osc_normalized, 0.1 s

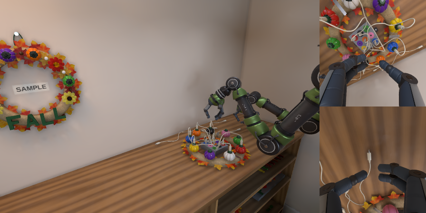R 611 -106 79, 4 0 -100, -99 9 -4, 21, tips 0 -20 129, 12 19 130, -12 18 131. L 557 292 239, 22 -7 -97, 62 78 9, 30, tips 0 24 145, 12 -23 147, -12 -23 147. Base. Camera -89 1071 630, 81 -50 -31, -53 -85 -3

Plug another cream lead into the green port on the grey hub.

[0.012, -0.028, -0.035, 0.000, -0.002, -0.012, 0.67, 0.000, 0.000, 0.000, 0.000, 0.000, 0.000, 0.000, 0.000, 0.000, 0.020, -0.010, -0.027, 0.027, -0.032, -0.033, 0.53, 0.000, 0.000, 0.000, 0.000, 0.000, 0.000, 0.000, 0.000, 0.000, 0.000, 0.000, 0.000]
